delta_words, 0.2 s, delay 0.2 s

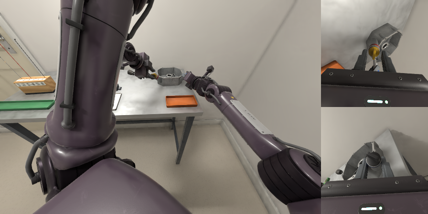R 154 323 608, -23 24 94, 80 59 5, 29. L -44 284 564, 45 70 55, 5 -64 77, 33. Camera 388, 0 69 72, 100 0 0

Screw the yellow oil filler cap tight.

R right 0 tipaway 0 close 28 L right 0 tipaway 0 close 33
